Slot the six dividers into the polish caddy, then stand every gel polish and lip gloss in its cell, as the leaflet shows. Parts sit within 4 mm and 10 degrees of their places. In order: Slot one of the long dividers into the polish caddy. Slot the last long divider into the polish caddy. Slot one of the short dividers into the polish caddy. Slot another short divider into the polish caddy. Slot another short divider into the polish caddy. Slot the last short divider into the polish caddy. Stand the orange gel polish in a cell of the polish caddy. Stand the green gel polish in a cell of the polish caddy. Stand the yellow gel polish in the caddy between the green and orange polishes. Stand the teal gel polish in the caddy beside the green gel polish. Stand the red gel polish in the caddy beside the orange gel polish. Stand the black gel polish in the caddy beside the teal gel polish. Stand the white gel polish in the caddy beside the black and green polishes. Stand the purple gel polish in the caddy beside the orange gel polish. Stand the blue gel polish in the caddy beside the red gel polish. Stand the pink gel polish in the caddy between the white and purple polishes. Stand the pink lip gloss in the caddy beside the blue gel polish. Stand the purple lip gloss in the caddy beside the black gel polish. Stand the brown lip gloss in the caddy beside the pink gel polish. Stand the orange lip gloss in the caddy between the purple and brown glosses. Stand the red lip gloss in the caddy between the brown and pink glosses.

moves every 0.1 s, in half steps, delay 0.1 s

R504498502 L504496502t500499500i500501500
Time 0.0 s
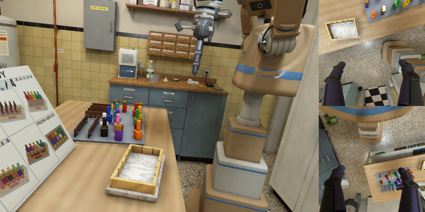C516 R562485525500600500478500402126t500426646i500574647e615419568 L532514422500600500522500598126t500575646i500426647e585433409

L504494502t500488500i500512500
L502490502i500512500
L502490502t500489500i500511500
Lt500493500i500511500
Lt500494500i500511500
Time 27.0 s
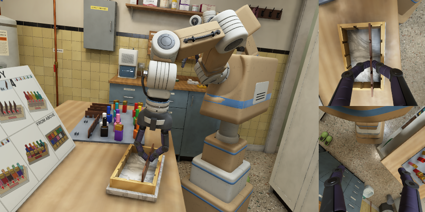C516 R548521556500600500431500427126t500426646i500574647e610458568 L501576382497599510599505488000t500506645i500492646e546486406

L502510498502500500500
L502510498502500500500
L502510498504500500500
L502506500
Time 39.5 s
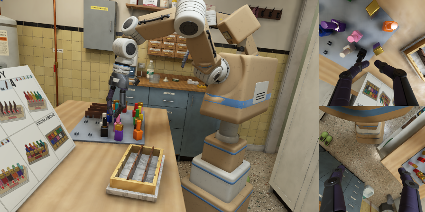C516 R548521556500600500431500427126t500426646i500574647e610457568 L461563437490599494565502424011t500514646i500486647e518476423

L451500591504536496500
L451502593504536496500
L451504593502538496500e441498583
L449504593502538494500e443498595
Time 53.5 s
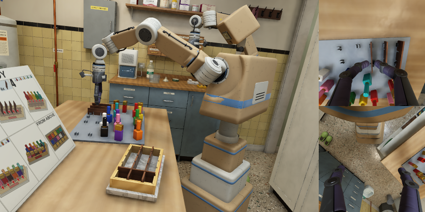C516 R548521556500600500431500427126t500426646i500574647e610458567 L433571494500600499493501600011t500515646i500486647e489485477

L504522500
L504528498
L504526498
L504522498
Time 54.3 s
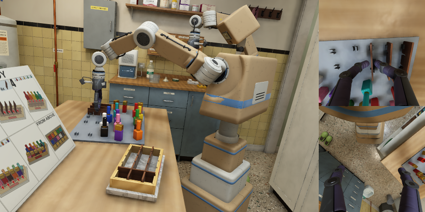C516 R548521556500600500431500427126t500426646i500574647e610457567 L433580494500600499494501600011t500515646i500486647e487489476

hold
L504498500t500496500i500505500
hold
L504498500t500496500i500505500
L504498500t500496501i500506500
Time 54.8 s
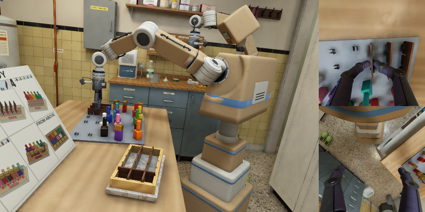C516 R548521556500600500431500427126t500426646i500574647e610458567 L433580494500600499494501600003t500511646i500490647e487489476

Lt500496501i500505500
L504494500t500499500i500502499
L504478500t500492495i500514493
L504458498t500483490i500526484
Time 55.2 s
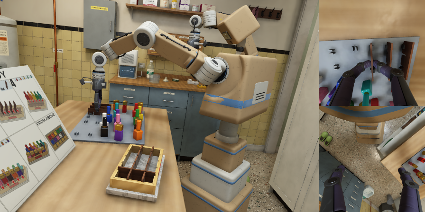C516 R548521556500600500431500427126t500426646i500574647e610458567 L433579494500600500494501600000t500509646i500493647e488489476

L510436488500492502500t500478486i500532478
L518422472500480502500t500479488i500531480
L531428448500462500500t500479488i500531480
L541440425498446498500
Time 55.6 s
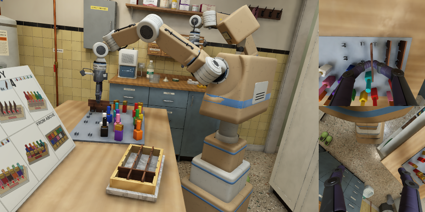C516 R548521556500600500431500427126t500426646i500574647e610457567 L436565488499600500480500598000t500508645i500494646e492480471

L547458413498438498500
L549470409498434498500
L551478411498434498500e521496416
L551482409498434498500
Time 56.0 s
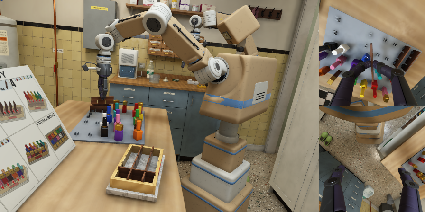C516 R548521556500600500431500427126t500426646i500574647e610458567 L444559473500600500445500583000t500508645i500494646e497475458

L551486409498434498500
L549490411498436496500e533498436
L549492411498436496500e539492447
L551492409496434498500e543490449
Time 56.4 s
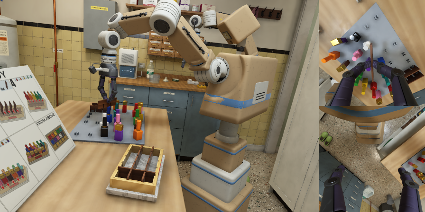C516 R548521556500600500431500427126t500426646i500574647e610457568 L455557453501600500411501545000t500508645i500494646e506475437

L551494411498434498500e545490455
L549494411498436498500
L549496411498436498500e541498461
L549498411498436498500e542498465
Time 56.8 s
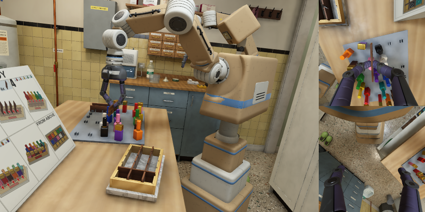C516 R548521556500600500431500427126t500426646i500574647e610457568 L465557435502600500400502500000t500508645i500494646e517473427

L549498411498436498500e542502467
L549500411500436498500
L547500411500436498500
L549502411498436498500e532506476
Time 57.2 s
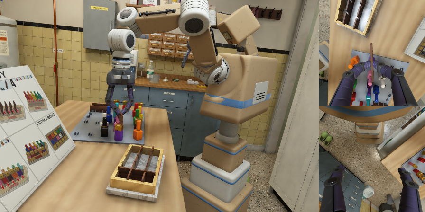C516 R548521556500600500431500427126t500426646i500574647e610458568 L474557417503600503410504456000t500508645i500494646e527475419

L549504411498436498500e530500484
L549504411498436498500
L549506411500436498500
L549508413500438500500
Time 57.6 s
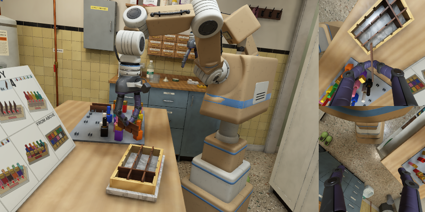C516 R548521556500600500431500427126t500426646i500574647e610457568 L484559398503600504440505420000t500508645i500494646e533476415

L547512417500440500500
L545516421498442500500
L539520431498450498500
L531524446500460498500
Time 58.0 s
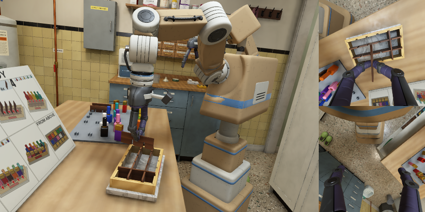C516 R548521556500600500431500427126t500426646i500574647e610457568 L492562384501600505473505404000t500508645i500494646e537480411

L520526468500476500500
L510526486
L504514498498498500500
hold
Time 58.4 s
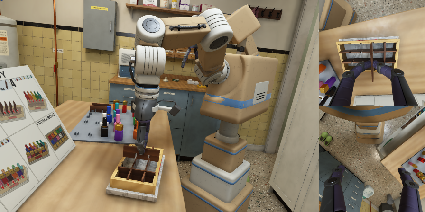C516 R548521556500600500431500427126t500426646i500574647e610457568 L495568378501600506487506401000t500508645i500494646e537485408

L502498502498500500500
hold
hold
hold
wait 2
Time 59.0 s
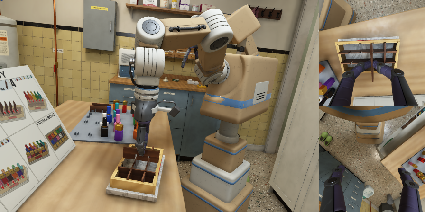C516 R548521556500600500431500427126t500426646i500574647e610457568 L495568378501600505487505401000t500508645i500494646e537485408

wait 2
L502498502
L500500502
L500504500500500502500
L502506500
L502508500
L502508500
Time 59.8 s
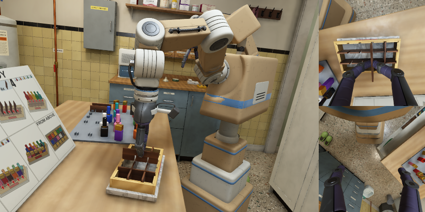C516 R548521556500600500431500427126t500426646i500574647e610457568 L495570378500600505487505401000t500508645i500494646e538486407

L502508500
L504508502
L504508502
L504508500
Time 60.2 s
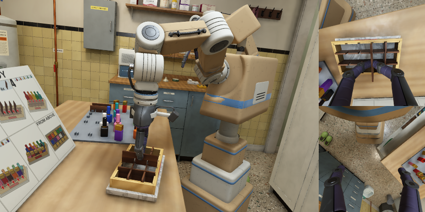C516 R548521556500600500431500427126t500426646i500574647e610457568 L495572378500600505487505401000t500508645i500494646e538487407

L502508500
L502510502
L502510502
L504508502
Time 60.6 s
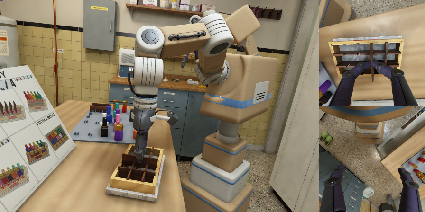C516 R548521556500600500431500427126t500426646i500574647e610457568 L495574378500600505487505401000t500508645i500494646e538489406

L504508502
L504508502
L502510502
L502510502
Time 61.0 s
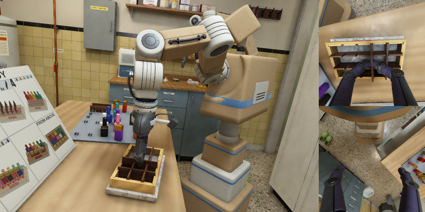C516 R548521556500600500431500427126t500426646i500574647e610457568 L495577378500600505487505401000t500508645i500494646e538490405

L502508502
hold
hold
Lt500482490i500527484
L504496502t500492497i500512495
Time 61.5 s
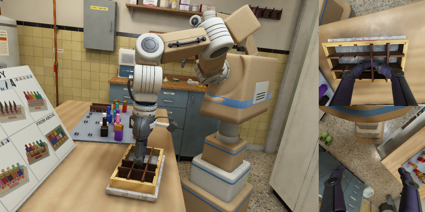C516 R548521556500600500431500427126t500426646i500574647e610457568 L495578378500600505487505401000t500508645i500494646e538491405

L504494502t500501500i500499500
L504488502t500503500i500497500
L502470504t500504500i500496500
L498452510
L488444536500498502500i500498500
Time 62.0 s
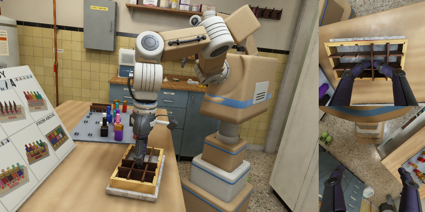C516 R548521556500600500431500427126t500426646i500574647e610457568 L495576378500600505487505401004t500512646i500491646e538489406

L475446564500496504500i500497500e504464518
L467458584500496504500t500501500i500497500e504470516
L463470594500496504500
L461478599502496504500
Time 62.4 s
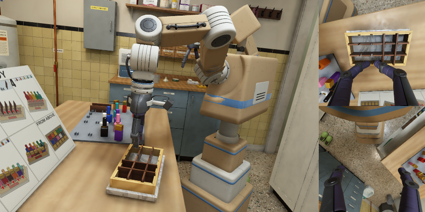C516 R548521556500600500431500427126t500426646i500574647e610458568 L489565392498600504489504401009t500513646i500487646e540481409

L459482601502496504500
L459486601502496504500t500501500e476490512
L461488603502496506500e470488516
L461490605502496506500
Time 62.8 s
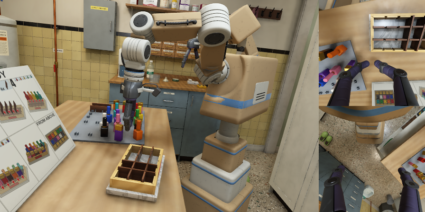C516 R548521556500600500431500427126t500426646i500574647e610457568 L479562412495600504492503400011t500514646i500487646e536479412

L459492605502496506500
L459492601500496506500e448498525
L459494603e444490535
L459496603502496504500e441494539
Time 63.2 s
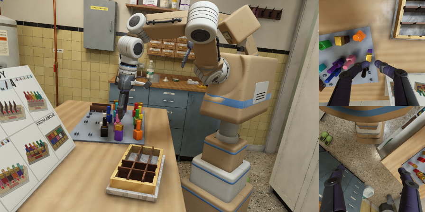C516 R548521556500600500431500427126t500426646i500574647e610458568 L470561433492600503495502400011t500515646i500487646e526478417

L459496603502496506500
L459496603502496506500
L461496601500496506500
L459498603500496506500
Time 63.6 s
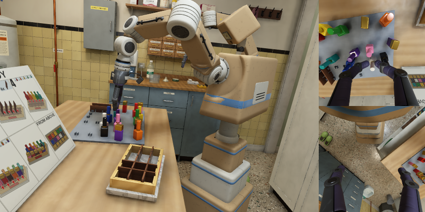C516 R548521556500600500431500427126t500426646i500574647e610458568 L461561454489599502498502400011t500515646i500487646e513478426

L459498603500496506500
L459500601502496506500
L459500603502496506500
L461500601500496506500
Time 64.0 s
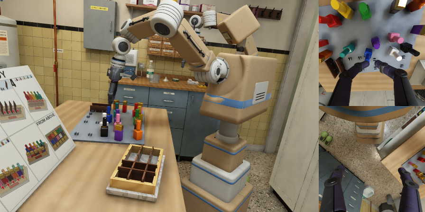C516 R548521556500600500431500427126t500426646i500574647e610458568 L451562475486599501501501400011t500515646i500487646e502476443

L461502599500498506500
L459504599500498506500
L459504599502496506500e465524594
L459508601500496506500e465538592
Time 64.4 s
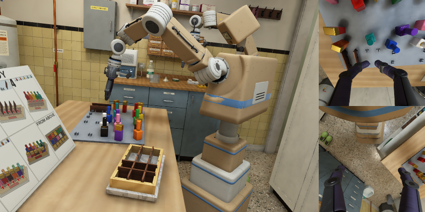C516 R548521556500600500431500427126t500426646i500574647e610458567 L444563492484599500503500400011t500515646i500487646e496476458

L463512592500496506500e473540592
L471516580e483538584
L477518562500500506500e485544564
L485520538e485542540
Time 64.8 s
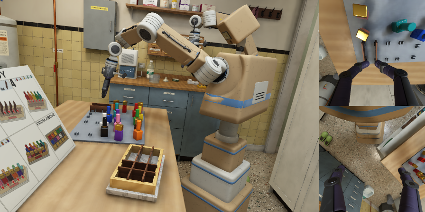C516 R548521556500600500431500427126t500426646i500574647e610457568 L435567513481598499506500400011t500515646i500487646e490485480

L494522518e488532518
L500514506502500502500
hold
hold
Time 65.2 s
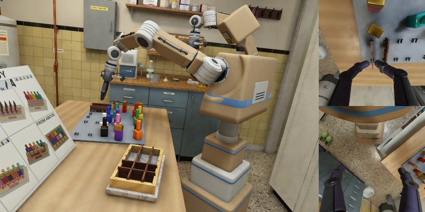C516 R548521556500600500431500427126t500426646i500574647e610457567 L433571517480598499507500400011t500515646i500487646e488489482

hold
hold
hold
L504496498
hold
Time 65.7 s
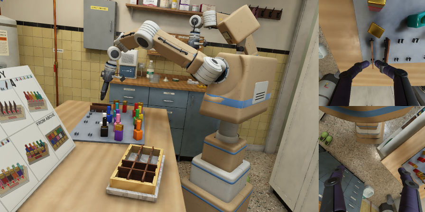C516 R548521556500600500431500427126t500426646i500574647e610457568 L433571517479598499506500400011t500515646i500487646e488489482

L504496498
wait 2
L502510498
L502522498
L502530498498498500500
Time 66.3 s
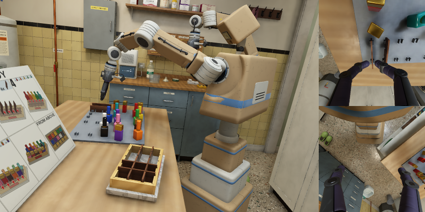C516 R548521556500600500431500427126t500426646i500574647e610457568 L432573516479598499506500400011t500515646i500487646e487490482

L504528498
L504522500500500500500
L504516498
L504506498
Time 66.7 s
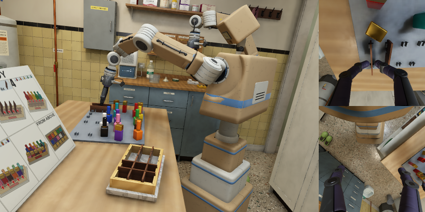C516 R548521556500600500431500427126t500426646i500574647e610457568 L432579516480598498507500400011t500515646i500487646e486493482

L504500500
hold
hold
L504498500t500496500i500504500
hold
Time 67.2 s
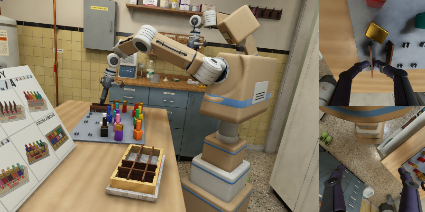C516 R548521556500600500431500427126t500426646i500574647e610457568 L432580516480598498507500400011t500515646i500487646e486493482

L504500498t500496500i500504500
Lt500496500i500505500
Lt500496500
L504492500t500496500i500502500
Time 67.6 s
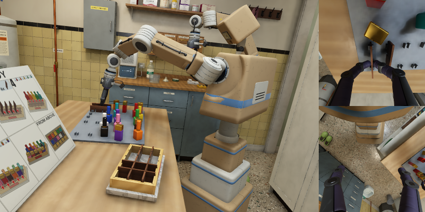C516 R548521556500600500431500427126t500426646i500574647e610457568 L433580516480598498507500400002t500510646i500491647e486493482

L504476500t500493497i500512495
L502456500t500485492i500524486
L502432500t500479487i500533478
L506414496e510478504
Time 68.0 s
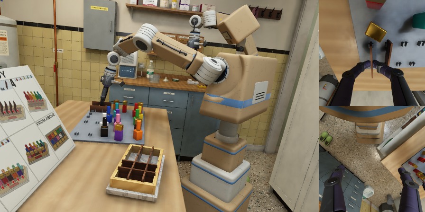C516 R548521556500600500431500427126t500426646i500574647e610457568 L432575516480598498507500400000t500507645i500493646e488490482

L518414470t500479488i500532479e512468470
L531426440500502500500e513458434
L543448411500504500500e519456404
L549468399e523468390
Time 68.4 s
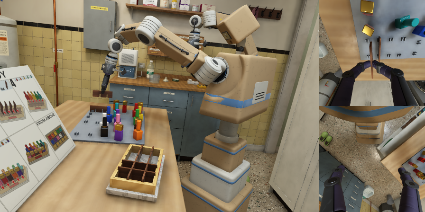C516 R548521556500600500431500427126t500426646i500574647e610457567 L436559509479598499506501400000t500507645i500493646e491481469

L553484395500504498500e529478390
L553488395500504498500e539480395
L555492393500504498500e549482399
L553494395500504498500e553486407
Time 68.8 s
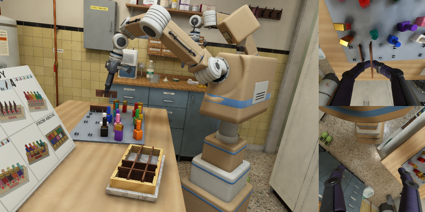C516 R548521556500600500431500427126t500426646i500574647e610457568 L446556487479598501503502400000t500507645i500493646e499477445

L553496393500504498500e559490411
L553496393498504500500e561500415
L555498393498504498500e569502421
L555498393500504498500e573506427
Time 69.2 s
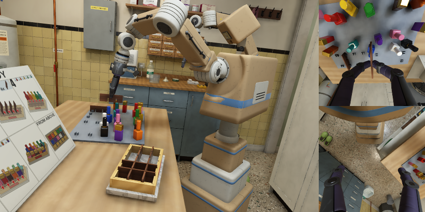C516 R548521556500600500431500427126t500426646i500574647e610457568 L457555466479598502499502400000t500507645i500493646e513477427

L553498395500504498500e575508435
L553500393498504500500e579512441
L553502393498504500500e581510451
L553504395500504498500e579512459
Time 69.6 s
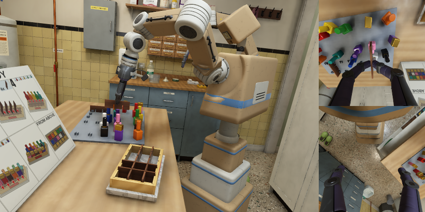C516 R548521556500600500431500427126t500426646i500574647e610458568 L467556445479598504496503400000t500507645i500493646e531479414

L553504393500504498500e576516463
L553504393500504498500e572516471
L551504397500504500500
L553506395500504500500
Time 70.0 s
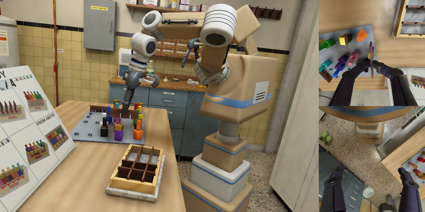C516 R548521556500600500431500427126t500426646i500574647e610458568 L478557423480598506493504400000t500507645i500493646e547482408

L551508397498506500500
L551508399
L549512399498504500500e530524488
L547516405500504498500e520540480
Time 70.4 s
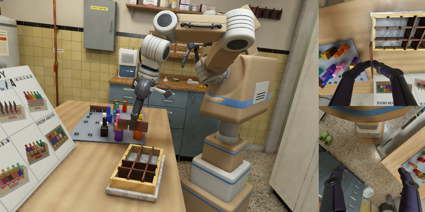C516 R548521556500600500431500427126t500426646i500574647e610458568 L487559405480598507490505401000t500507645i500493646e556483407

L541522419500504498500e508538482
L533526438
L518526466498502500500
L508524484
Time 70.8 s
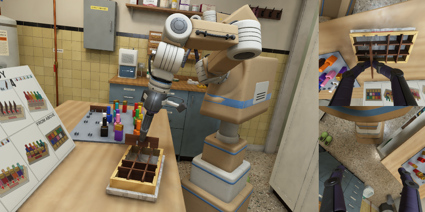C516 R548521555500600500431500427126t500426646i500574647e610458568 L495564389480598508487506401000t500507645i500493646e559490404

L504514496
hold
hold
hold
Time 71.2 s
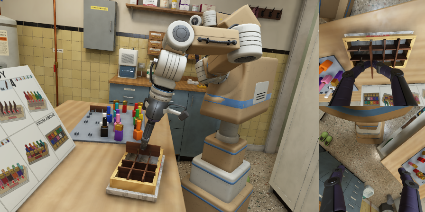C516 R548521556500600500431500427126t500426646i500574647e610457568 L496568386480598508487505401000t500507645i500493646e559492403

hold
hold
L500498502
hold
hold
L502496502
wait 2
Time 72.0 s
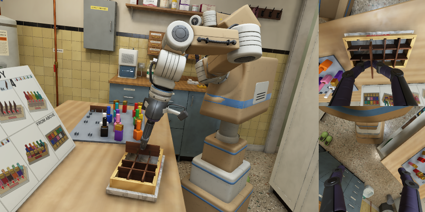C516 R548521556500600500431500427126t500426646i500574647e610457568 L496568387480598508487505401000t500507645i500493646e559492403

L504500502500500502500
L504502502502500504500
L504504502
L504508500
L502510500
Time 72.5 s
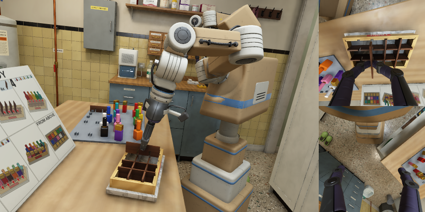C516 R548521556500600500431500427126t500426646i500574647e610457568 L496569387479597509487506401000t500507645i500493646e561493403

L502508500
L502506502
L502508502
L502508502
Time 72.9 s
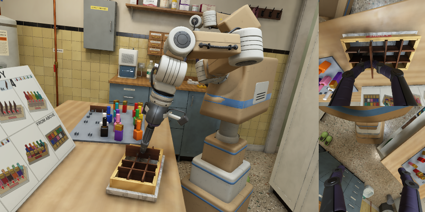C516 R548521556500600500431500427126t500426646i500574647e610457568 L496572387479597509487506401000t500507645i500493646e560495402

L502508500
L502508500
L502510500
L502510502
